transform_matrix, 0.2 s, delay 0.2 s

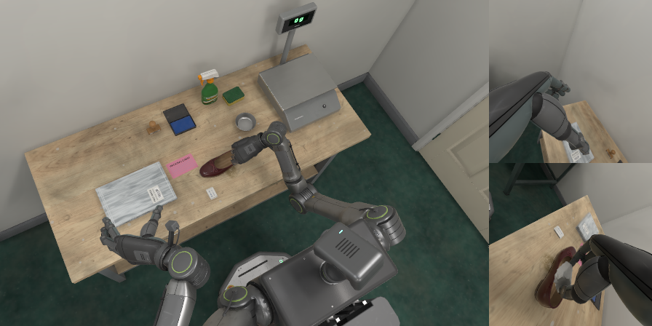R 624 -68 111, 38 -2 -93, -12 99 -7, 31, tips 18 22 148, 18 89 149, 8 52 83, -12 49 74, -25 47 67. L 423 414 606, 78 -19 -60, -20 -98 4, 114, tips 18 13 147, 25 -124 148, 5 -124 149, -15 -125 145, -33 -123 122. Camera 109 370 1584, 30 -27 -91, -48 -87 10
right matrix: -0.919 -0.119 0.376 0.624 -0.138 0.990 -0.024 -0.068 -0.369 -0.074 -0.926 0.111; gripper: 0.031; thumb: 0.018 0.022 0.148; index: 0.018 0.089 0.149; middle: 0.008 0.052 0.083; ring: -0.012 0.049 0.074; little: -0.025 0.047 0.067
left matrix: 0.593 -0.202 0.779 0.423 -0.089 -0.979 -0.186 0.414 0.800 0.041 -0.599 0.606; gripper: 0.114; thumb: 0.018 0.013 0.147; index: 0.025 -0.124 0.148; middle: 0.005 -0.124 0.149; ring: -0.015 -0.125 0.145; little: -0.033 -0.123 0.122

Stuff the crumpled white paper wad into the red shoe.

right matrix: -0.972 -0.176 0.154 0.652 -0.187 0.981 -0.059 -0.026 -0.141 -0.086 -0.986 0.099; gripper: 0.016; thumb: 0.018 0.025 0.148; index: 0.018 0.085 0.149; middle: 0.008 0.052 0.086; ring: -0.012 0.049 0.076; little: -0.025 0.047 0.068
left matrix: 0.592 -0.203 0.780 0.424 -0.090 -0.978 -0.186 0.415 0.801 0.040 -0.598 0.606
